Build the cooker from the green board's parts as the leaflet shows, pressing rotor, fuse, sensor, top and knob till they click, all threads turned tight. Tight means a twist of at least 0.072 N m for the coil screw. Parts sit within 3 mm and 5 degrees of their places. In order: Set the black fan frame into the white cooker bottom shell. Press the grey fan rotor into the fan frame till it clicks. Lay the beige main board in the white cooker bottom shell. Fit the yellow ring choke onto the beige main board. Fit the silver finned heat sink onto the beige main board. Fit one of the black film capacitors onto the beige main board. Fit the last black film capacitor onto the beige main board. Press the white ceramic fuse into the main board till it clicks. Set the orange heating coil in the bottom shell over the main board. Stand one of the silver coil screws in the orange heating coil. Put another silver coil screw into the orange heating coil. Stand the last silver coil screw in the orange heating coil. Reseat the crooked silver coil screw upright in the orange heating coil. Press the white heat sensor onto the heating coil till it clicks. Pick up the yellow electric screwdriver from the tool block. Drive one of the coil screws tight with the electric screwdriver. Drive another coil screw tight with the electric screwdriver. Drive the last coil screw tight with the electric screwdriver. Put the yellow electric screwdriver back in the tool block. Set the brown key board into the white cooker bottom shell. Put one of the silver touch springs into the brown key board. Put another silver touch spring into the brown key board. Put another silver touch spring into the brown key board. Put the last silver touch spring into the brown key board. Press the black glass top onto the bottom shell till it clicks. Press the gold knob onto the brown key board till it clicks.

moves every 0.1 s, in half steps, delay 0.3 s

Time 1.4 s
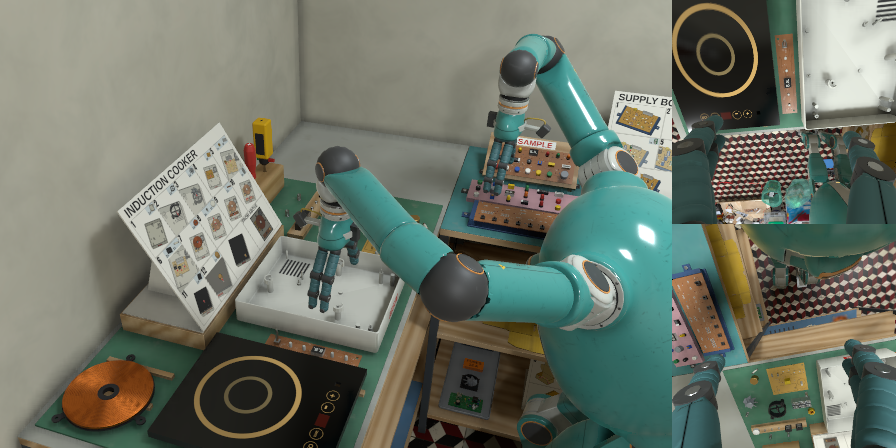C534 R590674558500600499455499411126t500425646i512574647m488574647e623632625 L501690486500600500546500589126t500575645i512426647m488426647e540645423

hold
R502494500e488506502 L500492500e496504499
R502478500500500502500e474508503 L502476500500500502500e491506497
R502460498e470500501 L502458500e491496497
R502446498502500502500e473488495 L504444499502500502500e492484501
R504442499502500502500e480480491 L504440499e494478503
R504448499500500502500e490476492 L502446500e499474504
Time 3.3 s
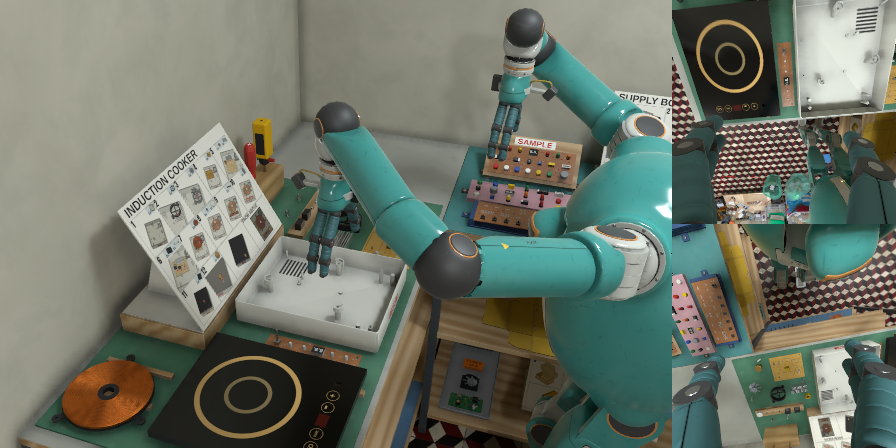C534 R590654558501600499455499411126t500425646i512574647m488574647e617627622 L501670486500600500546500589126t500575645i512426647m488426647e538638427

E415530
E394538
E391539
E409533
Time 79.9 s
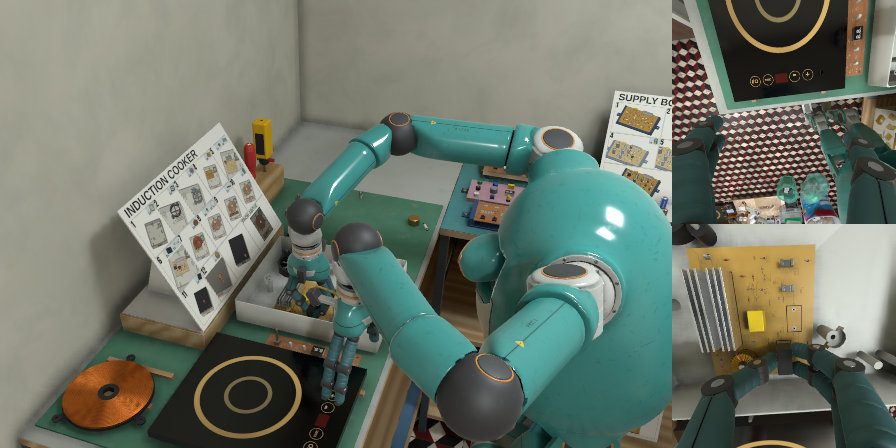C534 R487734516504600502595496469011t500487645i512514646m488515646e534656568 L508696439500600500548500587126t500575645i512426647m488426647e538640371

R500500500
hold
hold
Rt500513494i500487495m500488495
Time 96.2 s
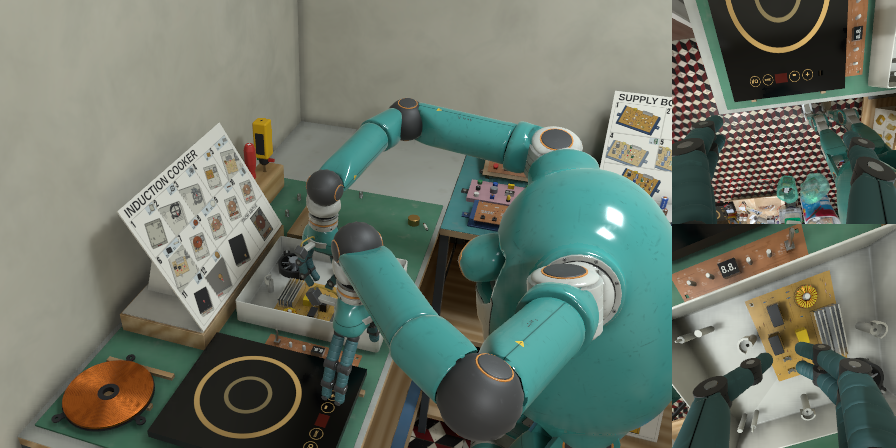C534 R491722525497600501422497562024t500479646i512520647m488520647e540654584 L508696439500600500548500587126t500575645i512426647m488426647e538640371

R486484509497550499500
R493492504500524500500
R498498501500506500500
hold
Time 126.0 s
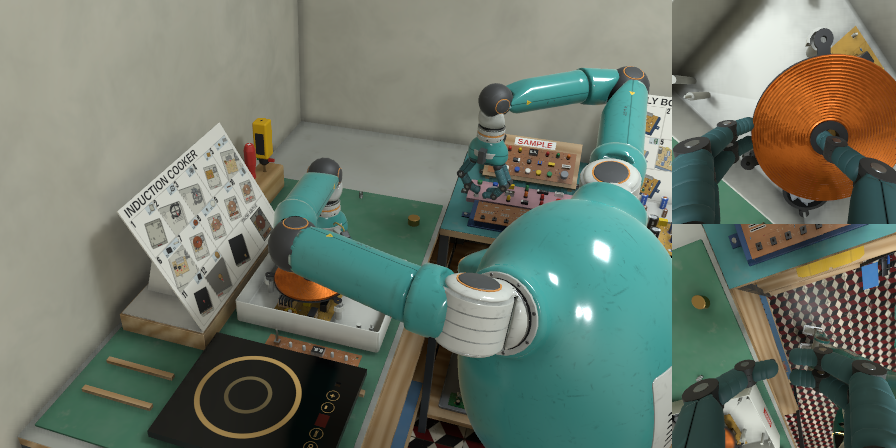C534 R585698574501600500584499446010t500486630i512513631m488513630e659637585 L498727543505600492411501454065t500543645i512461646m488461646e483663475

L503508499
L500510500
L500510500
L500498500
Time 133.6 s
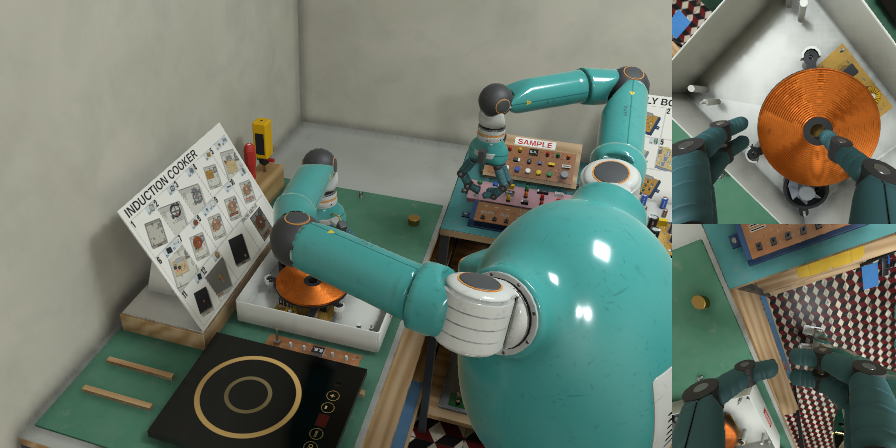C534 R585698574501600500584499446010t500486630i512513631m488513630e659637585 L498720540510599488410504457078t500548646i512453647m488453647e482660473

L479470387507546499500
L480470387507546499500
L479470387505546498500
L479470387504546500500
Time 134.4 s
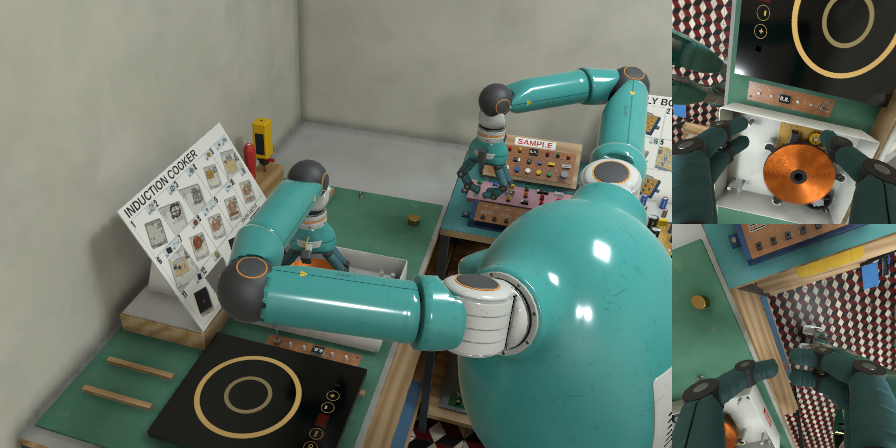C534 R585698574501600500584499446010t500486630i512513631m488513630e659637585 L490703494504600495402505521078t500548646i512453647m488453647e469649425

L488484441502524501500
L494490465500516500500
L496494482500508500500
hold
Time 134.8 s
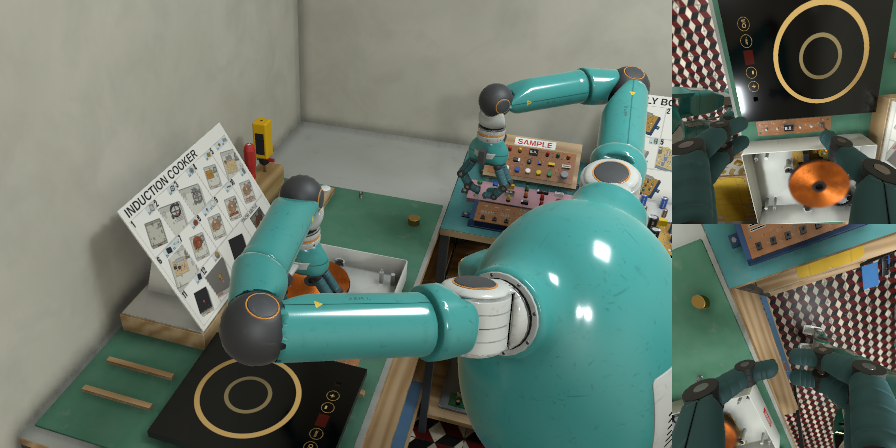C534 R585698574501600500584499446010t500486630i512513631m488513630e659637585 L486698473501600499412501548078t500548646i512453647m488453647e475644401

L498500499
hold
hold
B500500501
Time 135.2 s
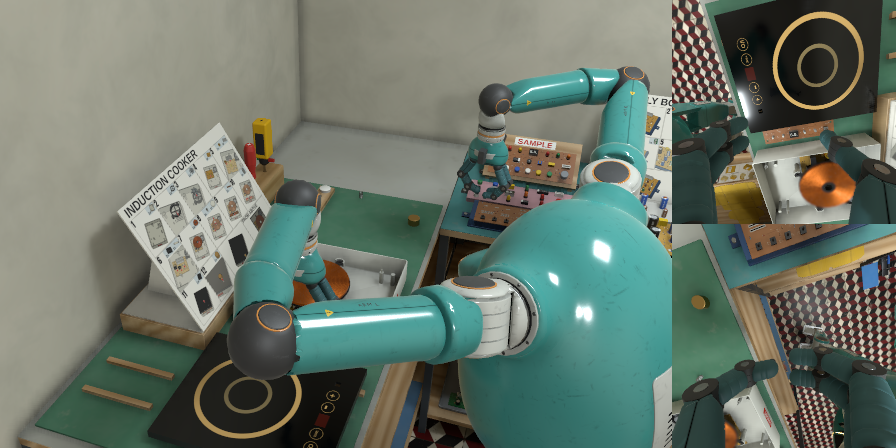C534 R585698574501600500584499446010t500486630i512513631m488513630e659637586 L486696468500600499416501554078t500548646i512453647m488453647e478642395

B500498507
B500494519
B501490532
B502486544
B502483554
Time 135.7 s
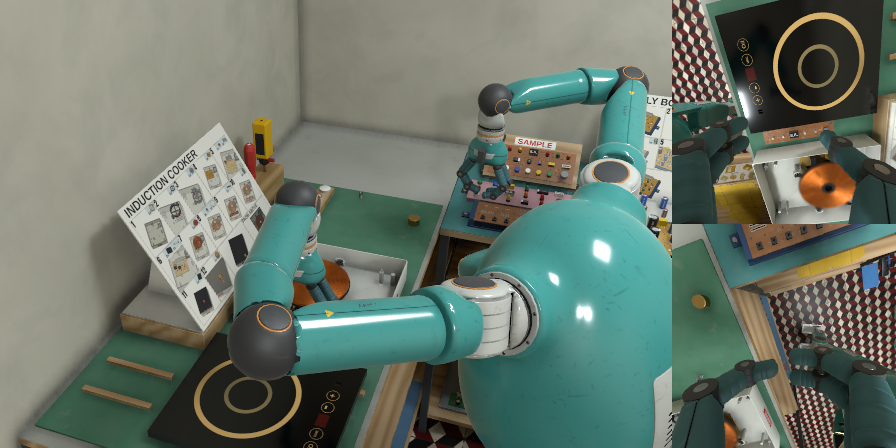C534 R584698574501600500585499447010t500486630i512513631m488513630e658637586 L485696468500600499415501553078t500548646i512453647m488453647e478642394

B502480563
B502478570
B503477575
B503477577
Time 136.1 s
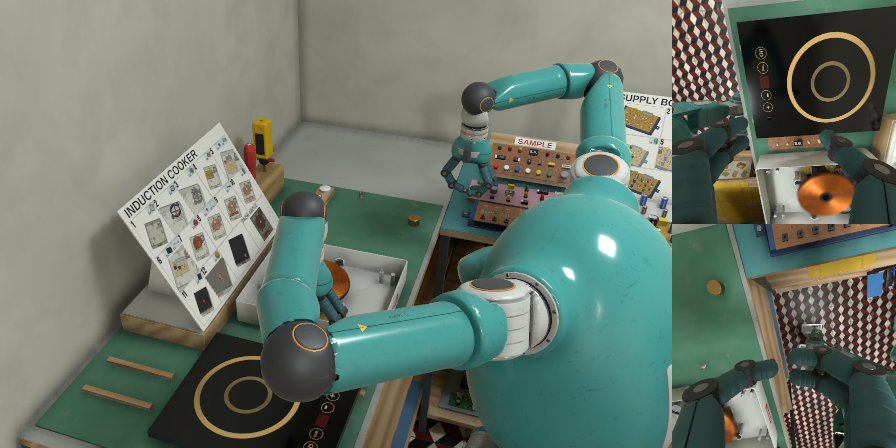C534 R574698576501600500591499458010t500486630i512513631m488513630e646637597 L489696459500600499410501543078t500548646i512453647m488453647e491642385

B503476577
B503477575
B503478571
B502480564
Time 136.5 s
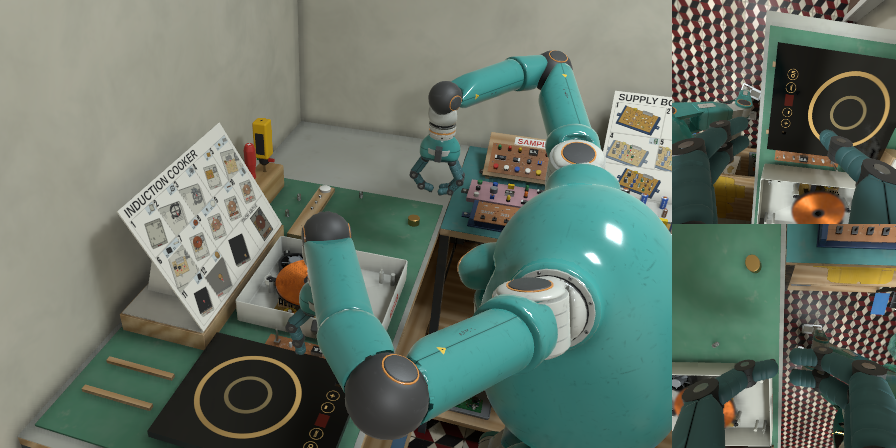C534 R556698577501600500598499478010t500486630i512513631m488513630e621637613 L499696443500600500402501522078t500548646i512453647m488453647e516642371

B502483556
B502486546
B501489535
B500493523
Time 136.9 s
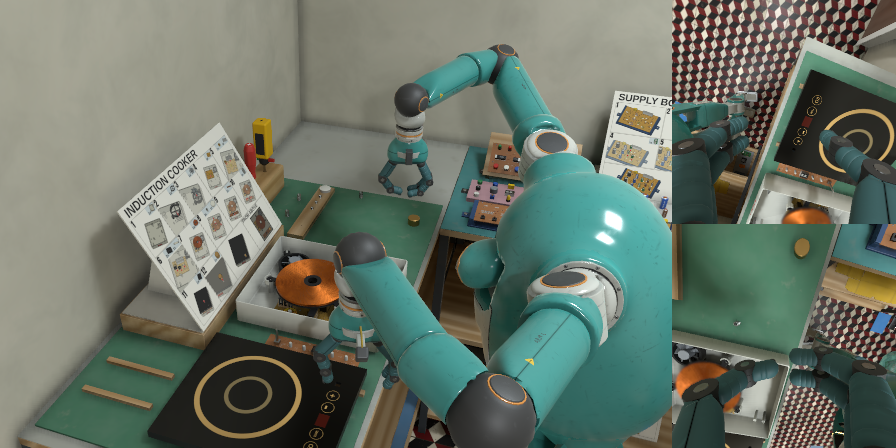C534 R538698574501600500600499500010t500486630i512513631m488513630e595637623 L510696431501600500400501501078t500548646i512453647m488453647e543642364

hold
hold
hold
hold
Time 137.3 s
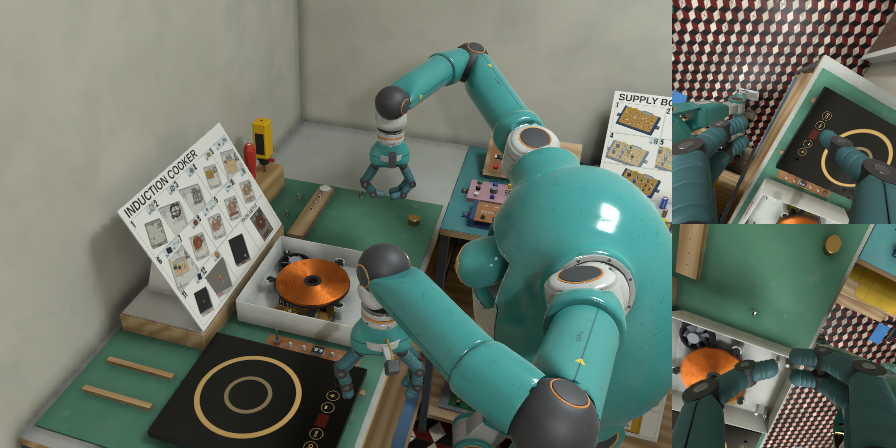C534 R529698570501600500599499511010t500486630i512513631m488513630e580637625 L518696426501600500401501489078t500548646i512453647m488453647e557642363

hold
hold
hold
hold
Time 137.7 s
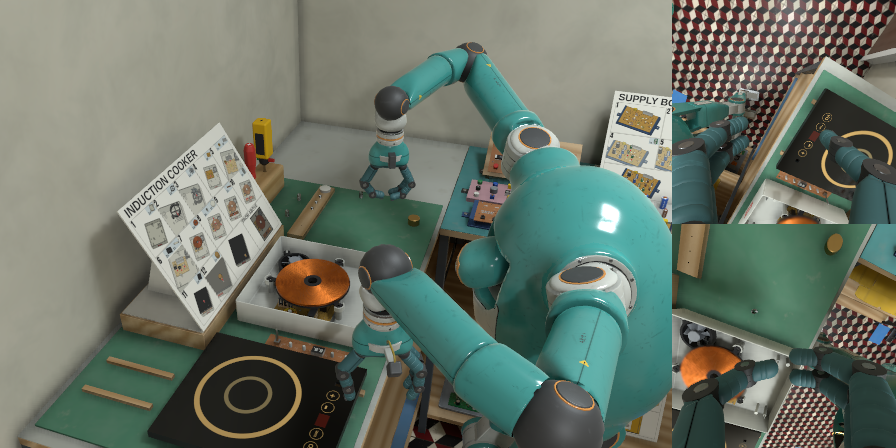C534 R529698570501600500599499511010t500486630i512513631m488513630e580637625 L518696425501600500401501489078t500548646i512453647m488453647e557642363

R480506519500496500500t500498499i500502500m500502500
R456512540500494500500
R437518557499492498500
R426522568502488499500t500499500
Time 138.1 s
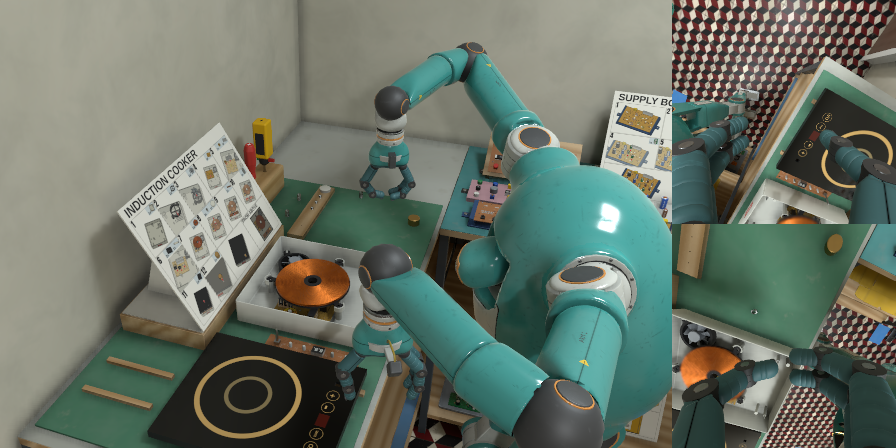C534 R528698571501600500599499512010t500485630i512514631m488513630e580637626 L518696425501600500401501489078t500548646i512453647m488453647e558642363

R421526576502486499500
R421528581502486499500
R424530582502486499500
R426530583502486499500
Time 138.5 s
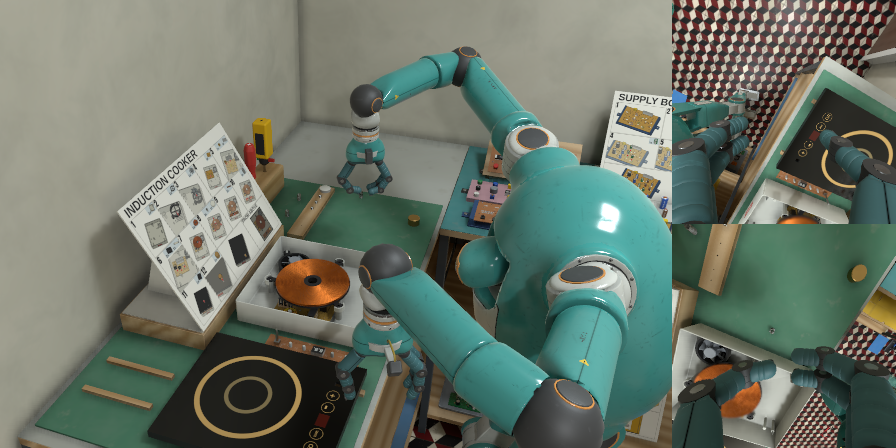C534 R513703585502600501598498520014t500484629i512515631m488514630e575640625 L518696425501600500401501489078t500548646i512453647m488453647e558642363

R432532587502484499500
R438536591502482499500e464518487
R446544594502480499500
R455552590502478499500
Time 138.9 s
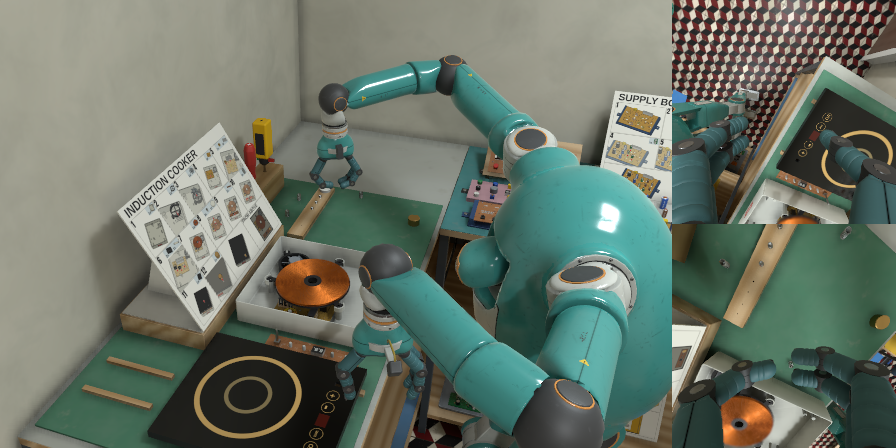C534 R497709603504600501595496530014t500484629i512515631m488514630e567645623 L518696425501600500401501489078t500548646i512453647m488453647e558642363

R470570567503484501500
R482586540501492502500
R493582518
R498566505
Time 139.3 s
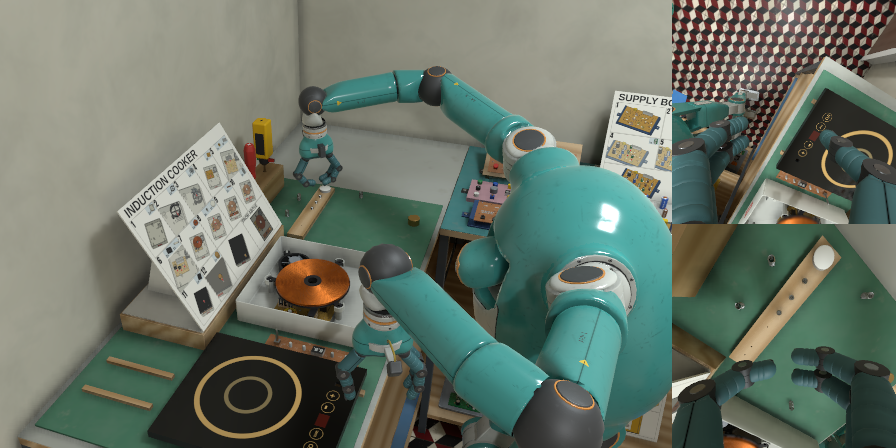C534 R488721621505600502590495543014t500484629i512515631m488514630e560652620 L518696425501600500401501489078t500548646i512453647m488453647e558642363

R500540500
R500522500
R499508498
R499506498
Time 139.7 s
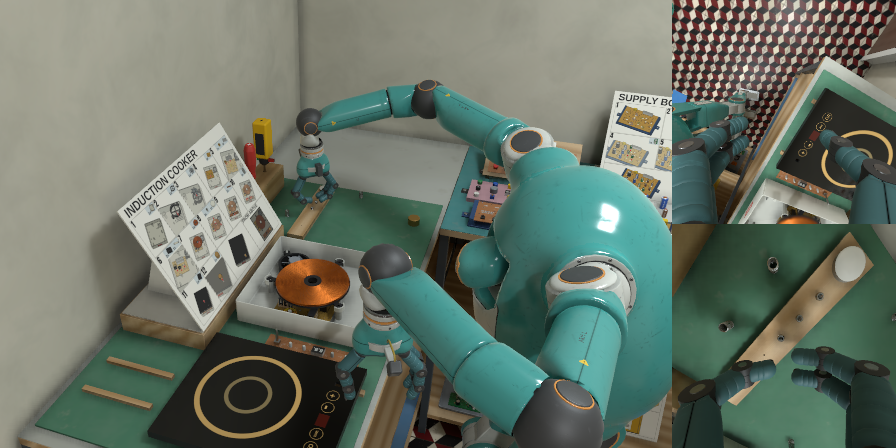C534 R487736624505600502589495544014t500484629i512515631m488514630e557659619 L518696425501600500401501489078t500548646i512453647m488453647e558642363

hold
hold
R500500500
hold
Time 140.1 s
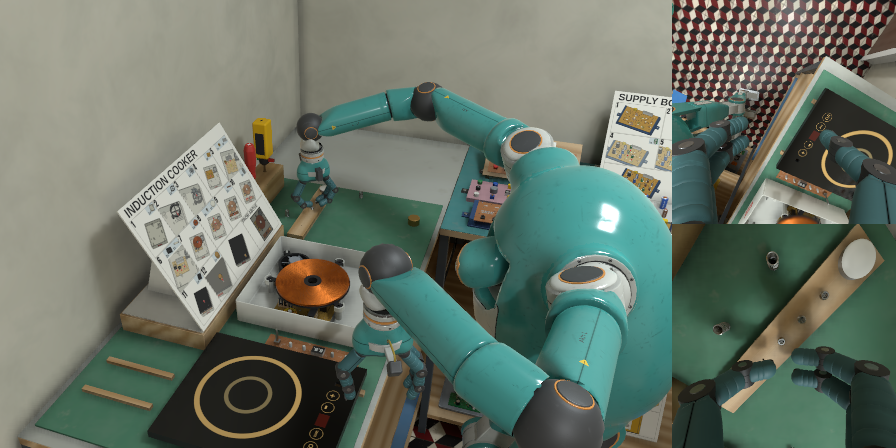C534 R487737623505600502590495544014t500484629i512515631m488514630e557659619 L518696425501600500401501489078t500548646i512453647m488453647e558642363

hold
R499502503
R498504505
R496508506
R496508506
R497508508
R497508508
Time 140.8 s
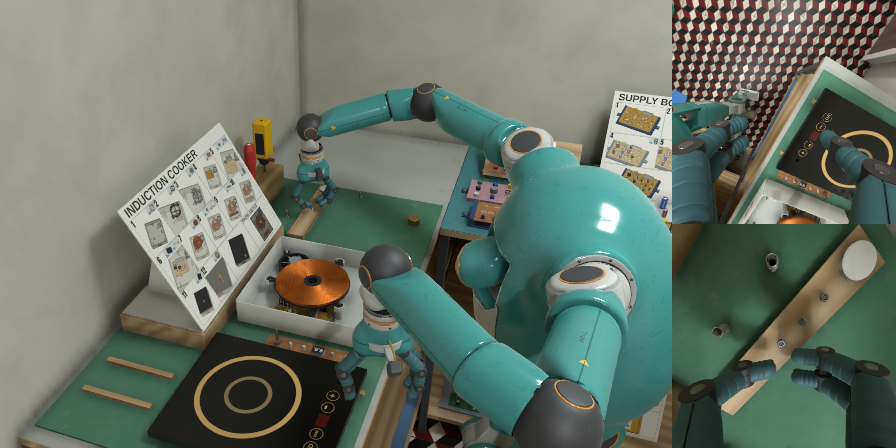C534 R486738624505600502590495544014t500484629i512515631m488514630e557660619 L518696425501600500401501489078t500548646i512453647m488453647e558642363

R497508508
R496508506
R497508503
R498508501
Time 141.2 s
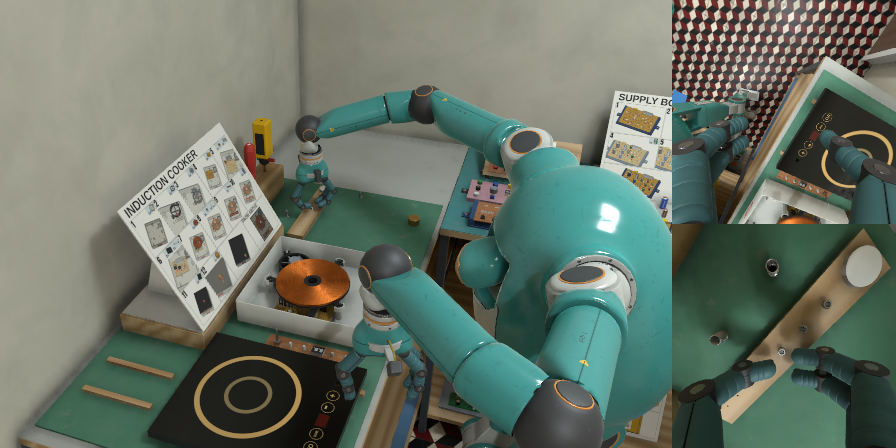C534 R486739625505600502590495544014t500484629i512515631m488514630e556661618 L518696425501600500401501489078t500548646i512453647m488453647e558642363

R500508500
R502506499
R500504500
R500504500
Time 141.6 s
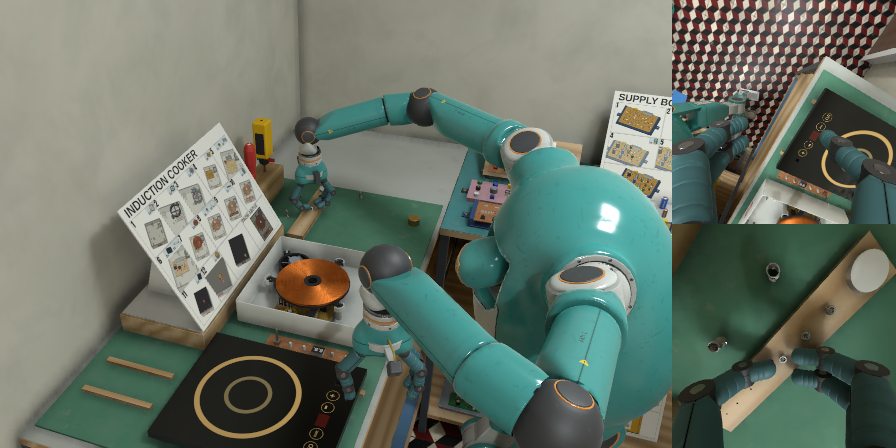C534 R485741626504600502590495544014t500484629i512515631m488514630e555662618 L518696425501600500401501489078t500548646i512453647m488453647e558642363

R500504500
R500504500
R500504500
hold
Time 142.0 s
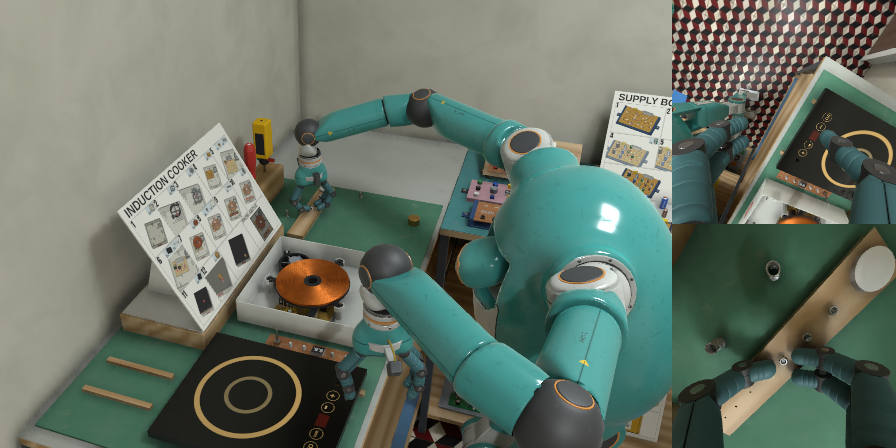C534 R485742626504600502590495544014t500484629i512515631m488514630e555663618 L518696425501600500401501489078t500548646i512453647m488453647e558642363

R500500500t500500501
hold
hold
Rt500500501
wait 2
R501500502
hold
R503498501t500499501
hold
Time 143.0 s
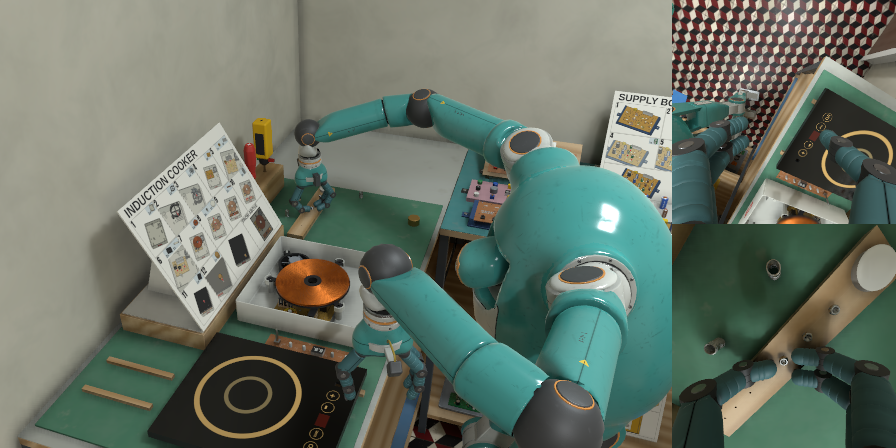C534 R485742626504600502590495544013t500484630i512515631m488514630e555663618 L518696425501600500401501489078t500548646i512453647m488453647e558642363

R502502499
Rt500500499
hold
hold
hold
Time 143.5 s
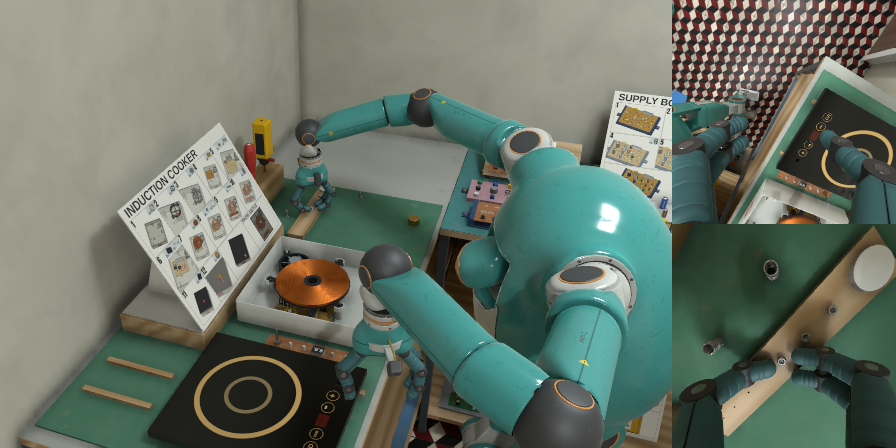C534 R486742626504600502590495544014t500484630i512515631m488514630e555663618 L518696425501600500401501489078t500548646i512453647m488453647e558642363

Rt500504500i500496500m500496500
Rt500505500i500495500m500495500
Ri500495500
Rt500504500i500495500m500495500
Ri500495500m500495500
Rt500503500i500495500m500495500
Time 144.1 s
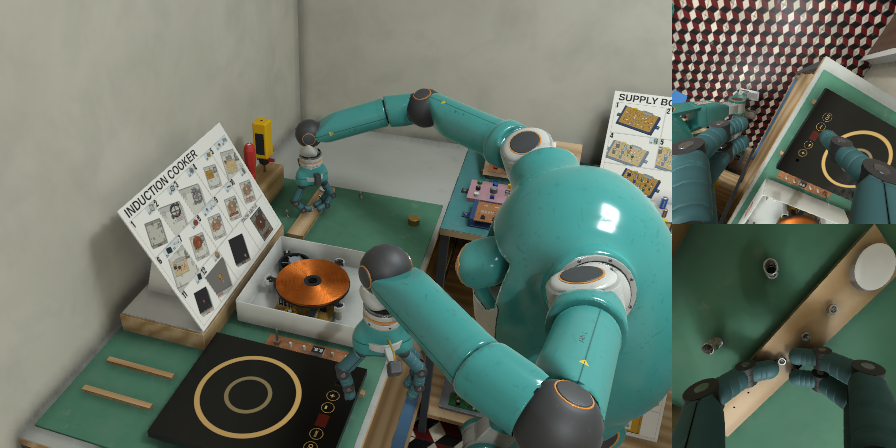C534 R486742626504600502590495544007t500487629i512512631m488511630e555663618 L518696425501600500401501489078t500548646i512453647m488453647e558642363

Rt500499500i500499499m500500499
Rt500501498i500498498m500500499
Rt500503497i500497497m500499498
Rt500504497
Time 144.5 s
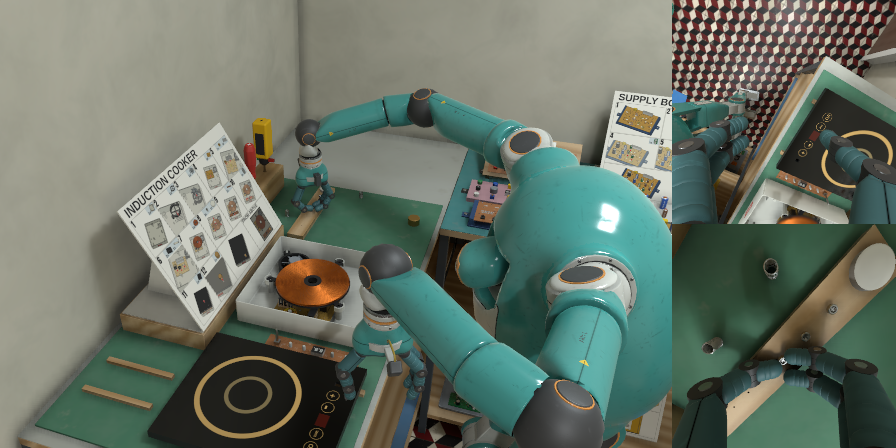C534 R486742626504600502590495544001t500490630i512508631m488506630e555663618 L518696425501600500401501489078t500548646i512453647m488453647e558642363

Rt500504498i500496498m500497499
hold
Rt500502500m500499500
R498500501t500501500i500497499m500501501
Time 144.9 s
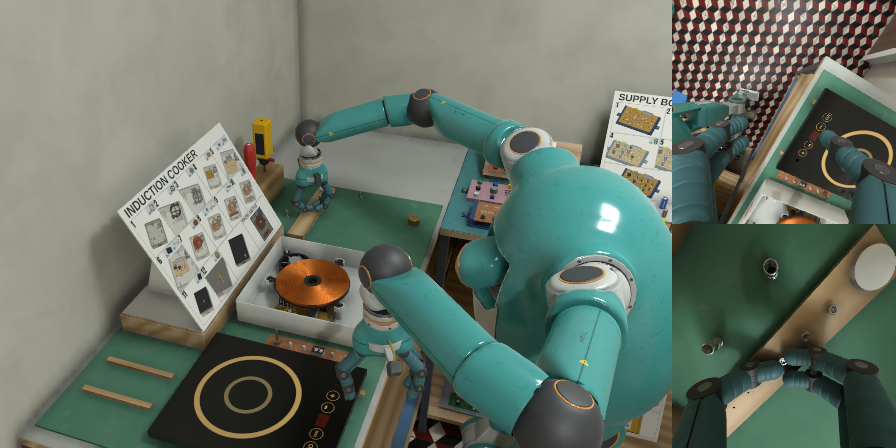C534 R486742626504600502590495544000t500491628i512508630m488505629e555663618 L518696425501600500401501489078t500548646i512453647m488453647e558642363

R500498500
R500496500t500501500
R500494500
hold
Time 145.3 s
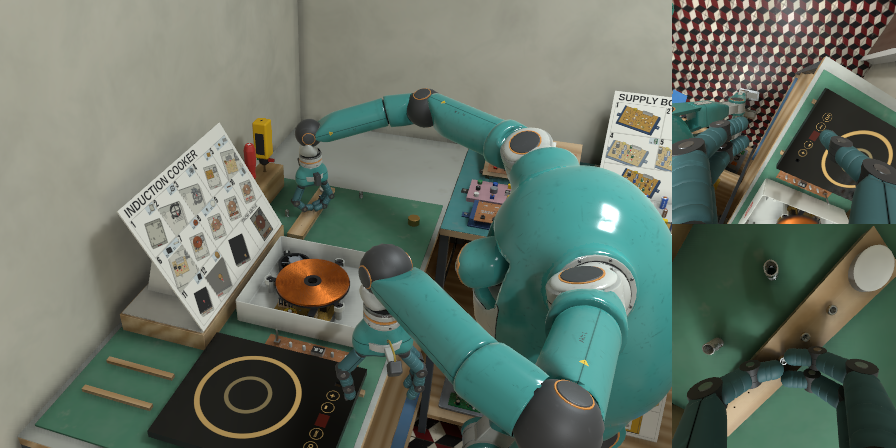C534 R486742626504600502590495544000t500491628i512508630m488504629e555663618 L518696425501600500401501489078t500548646i512453647m488453647e558642363

hold
hold
R500496500
R500490500t500502499i500496498m500499500
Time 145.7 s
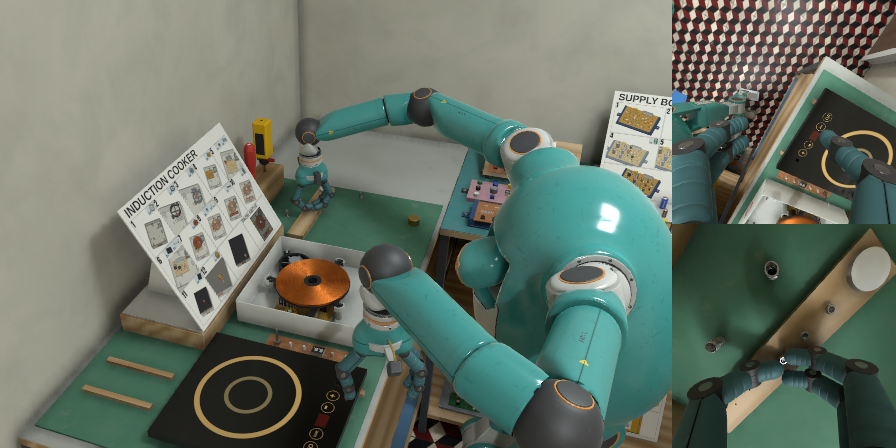C534 R486741626504600502590495544000t500490629i512509631m488505629e555662618 L518696425501600500401501489078t500548646i512453647m488453647e558642363

R500482500
R500474500
R498454496
R499438487502494499500
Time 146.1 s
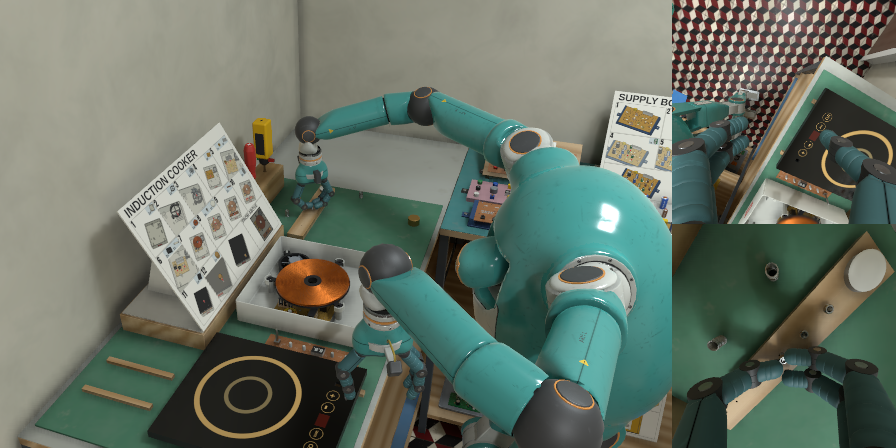C534 R486740626504600502590495544000t500490629i512508631m488505629e555662618 L518696425501600500401501489078t500548646i512453647m488453647e558642363

R497446467502468499500
R493468447500442500500
R491484432500428500500
R489490422500422500500
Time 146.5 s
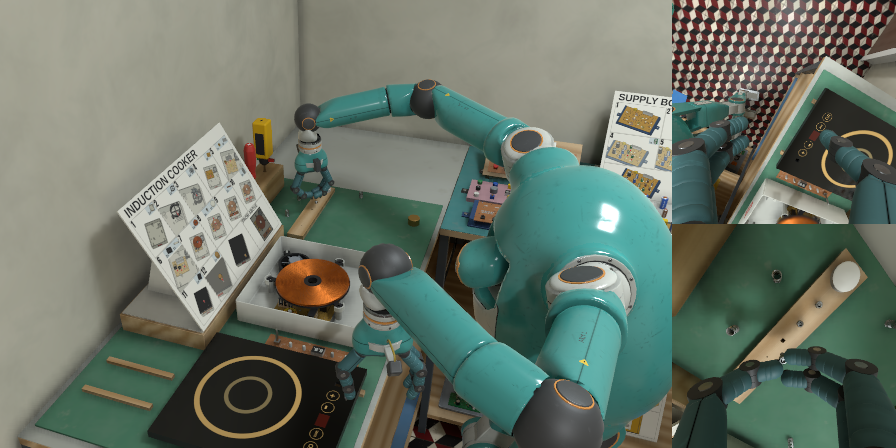C534 R485728623504600503585495553000t500490629i512508631m488504629e557656619 L518696425501600500401501489078t500548646i512453647m488453647e558642363

R488494420500420500500
R490494420500420500500
R492494419500420500500
R494494418500420500500e481492486
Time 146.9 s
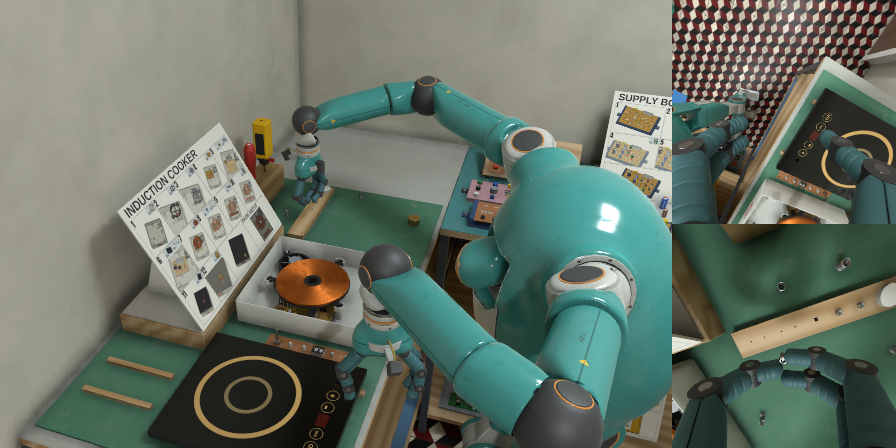C534 R483726609502600505550495586000t500490629i512508631m488504629e556655618 L518696425501600500401501489078t500548646i512453647m488453647e557642363

R499494416500420500500
R505492413500422500500
R509492414500422500500
R509494414500420500500
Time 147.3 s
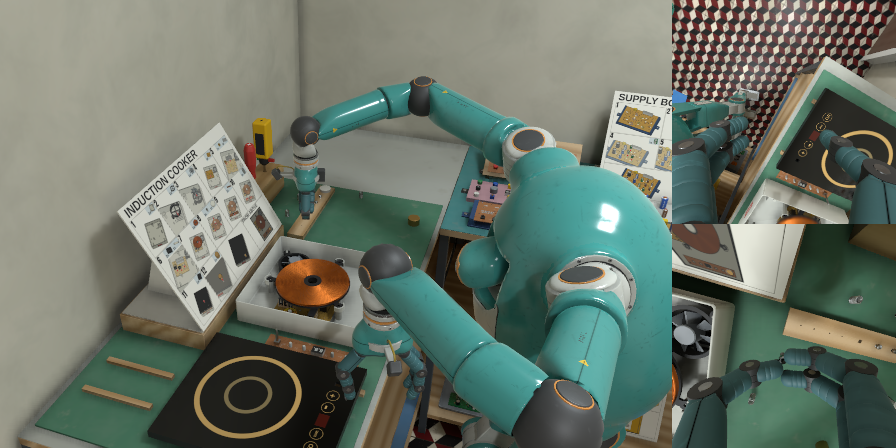C534 R482724589499600505485495599000t500490629i512508631m488504629e552654615 L518696425501600500401501489078t500548646i512453647m488453647e557642363

R509494414500420500500
R510494416500422500500
R514494414500422500500
R519494412500420500500e474496474
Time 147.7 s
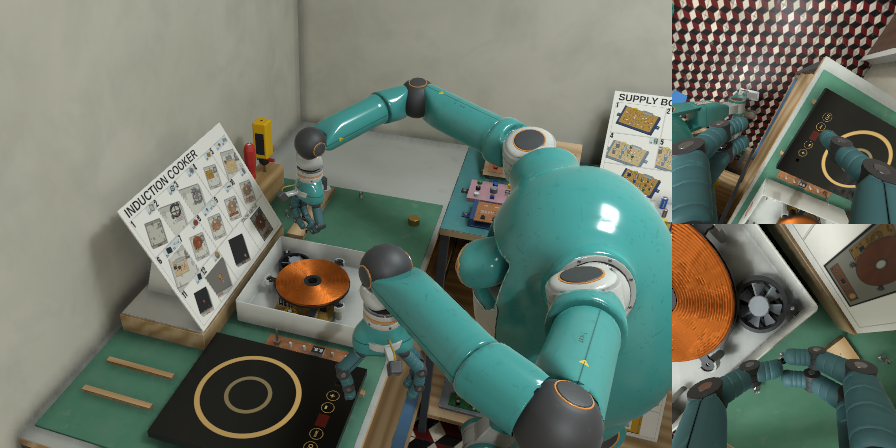C534 R484723573496600504438494578000t500490629i512508631m488504629e549654613 L518696425501600500401501489078t500548646i512453647m488453647e557642363

R523494410500420500500
R526494407500420500500
R530494407500422500500
R530492407500422500500
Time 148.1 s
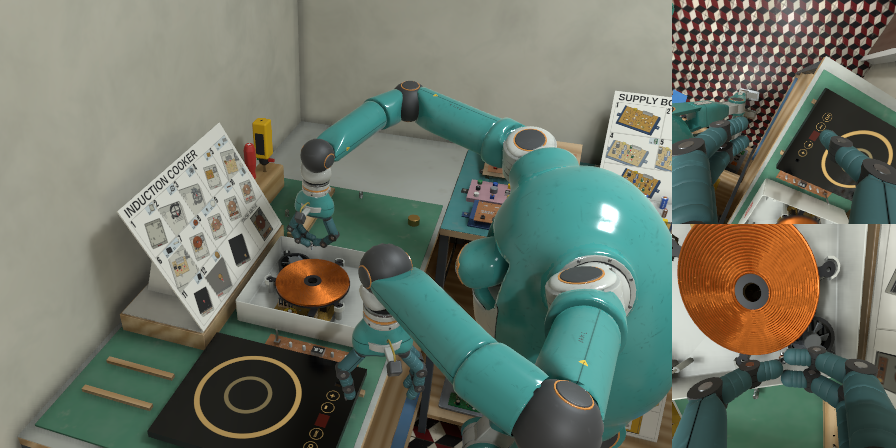C534 R487722554494600502405494530000t500490629i512508631m488504629e544654608 L518696425501600500401501489078t500548646i512453647m488453647e557642363

R529494410500422500500
R526500417500426500500
R519514438498444501500
R513526458498466501500
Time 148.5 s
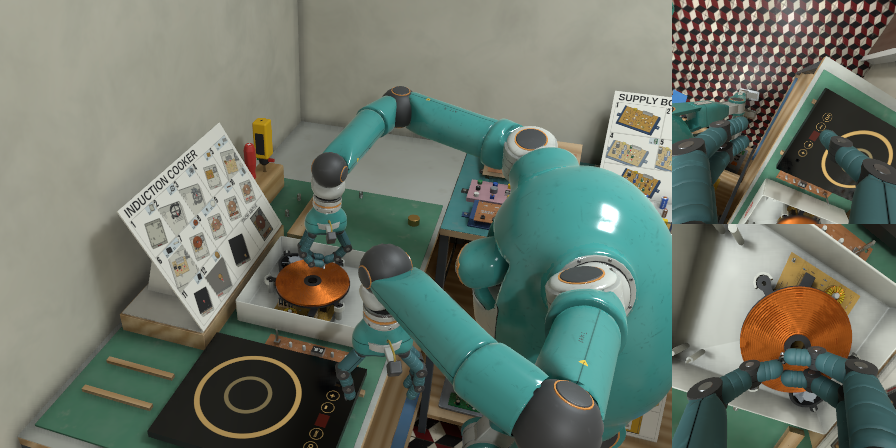C534 R494720534495600499404494472000t500490629i512508631m488504629e537655600 L518696425501600500401501489078t500548646i512453647m488453647e557642363

R507530480499486498500
R502526495500496500500
R498516501
R500508500
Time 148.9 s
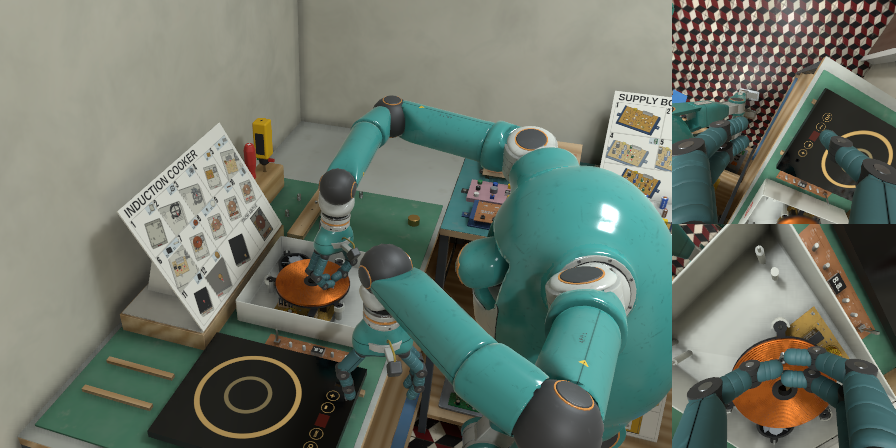C534 R498724522495600496420494440000t500490629i512508631m488504629e532657593 L518696425501600500401501489078t500548646i512453647m488453647e557642363

hold
R500502500
hold
hold
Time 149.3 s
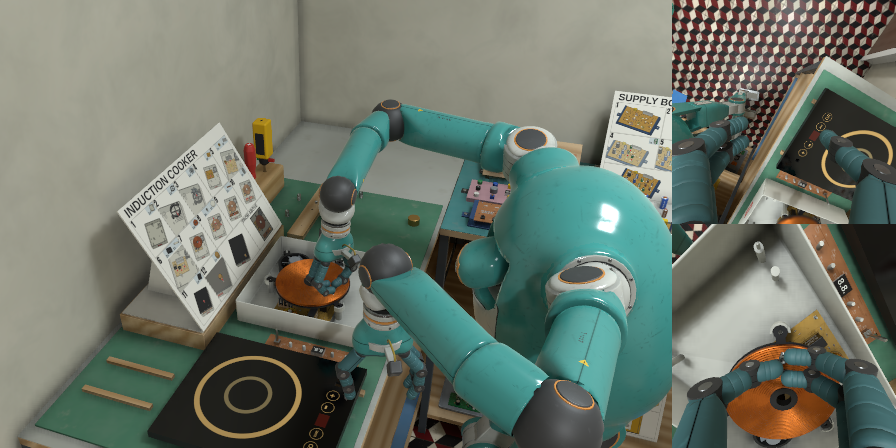C534 R498727522495600496421494440000t500490629i512508631m488504629e532659592 L518696425501600500401501489078t500548646i512453647m488453647e557642363

hold
R502500499e499492498
R505500496
R506502493
R508504492
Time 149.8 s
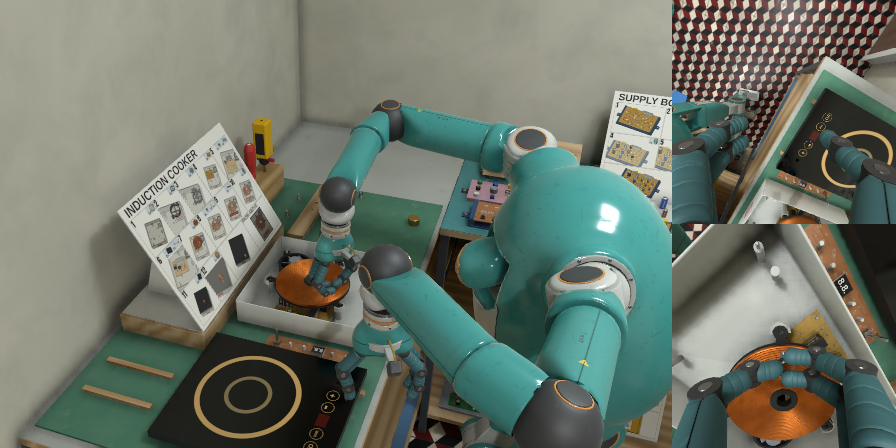C534 R498727522495600496420494440000t500490629i512508631m488504629e532659592 L518696425501600500401501489078t500548646i512453647m488453647e557642363

R508504492
R507504491
R506506493
R504510494
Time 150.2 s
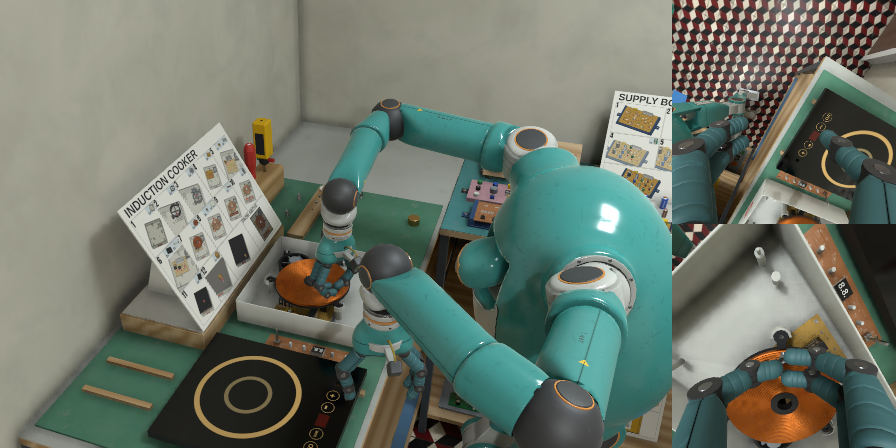C534 R499727521495600496420494440000t500490629i512508631m488504629e531659592 L518696425501600500401501489078t500548646i512453647m488453647e557642363

R505512496
R503510497
R503508497
R501506497
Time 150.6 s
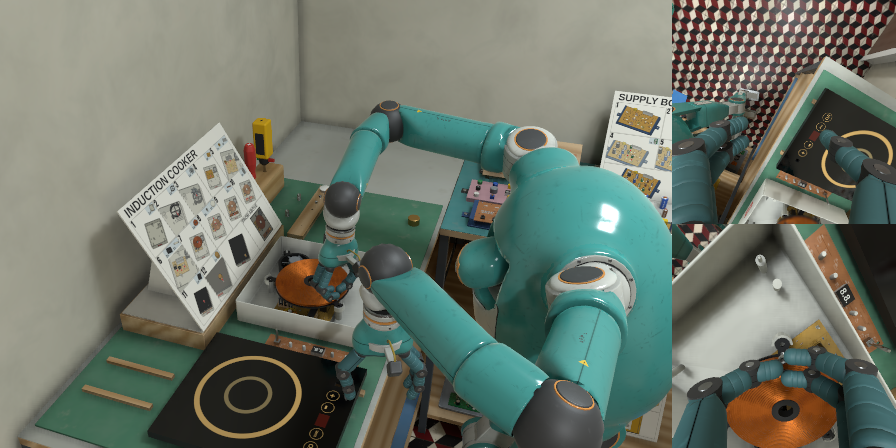C534 R500729519495600496420494440000t500490629i512508631m488504629e531660591 L518696425501600500401501489078t500548646i512453647m488453647e557642363

R502506499
R500504500
R500504500
hold
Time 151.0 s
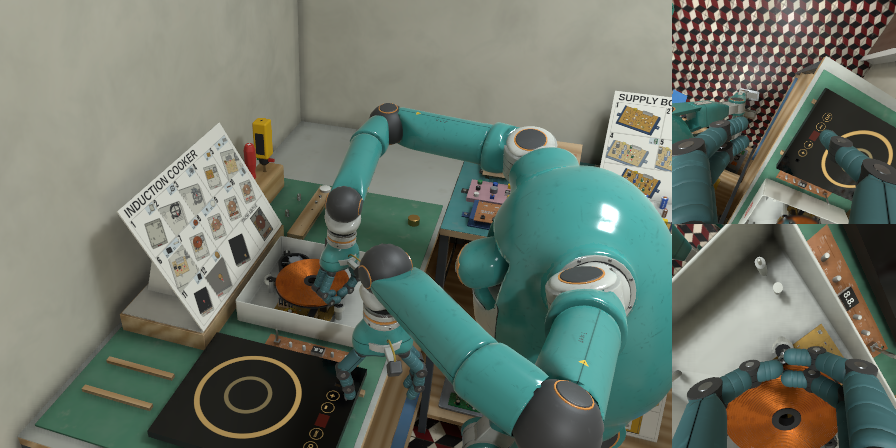C534 R501731518495600496420494440000t500490629i512508631m488504629e530661590 L518696425501600500401501489078t500548646i512453647m488453647e557642363

R500502500
R500502500
R500504500
hold
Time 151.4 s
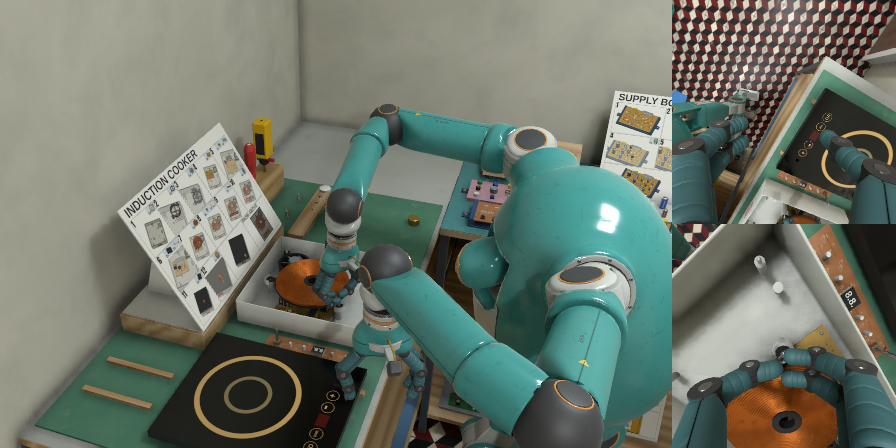C534 R501731518495600496420494440000t500490629i512508631m488504629e530661590 L518696425501600500401501489078t500548646i512453647m488453647e557642363

R500500500
hold
hold
hold
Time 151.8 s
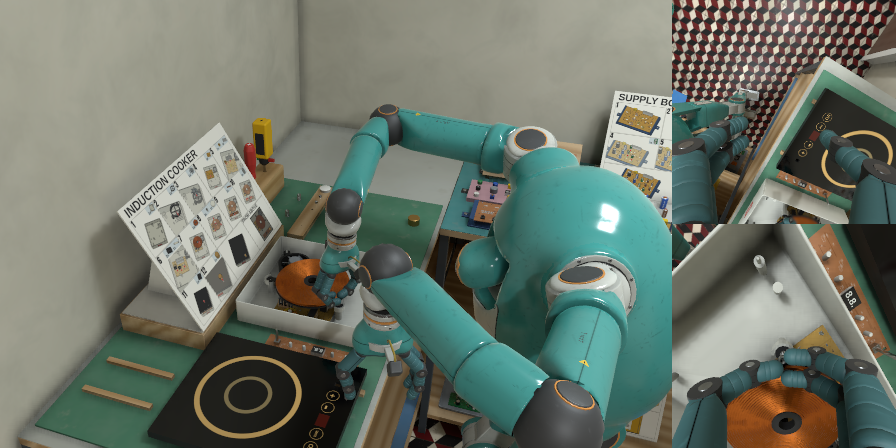C534 R501732518495600496420494440000t500490628i512508630m488504629e530661590 L518696425501600500401501489078t500548646i512453647m488453647e557642363

hold
hold
R500498500
hold
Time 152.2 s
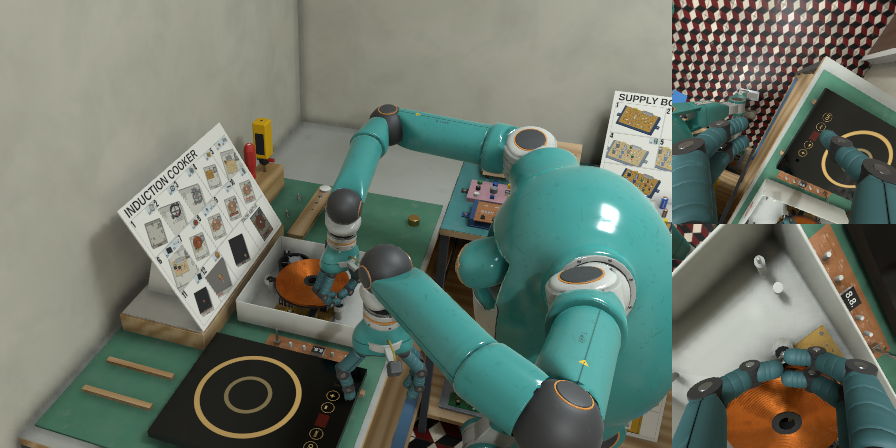C534 R501732518495600496420494440000t500490629i512508630m488504629e530661590 L518696425501600500401501489078t500548646i512453647m488453647e557642363

R499496498
R497498499
hold
hold
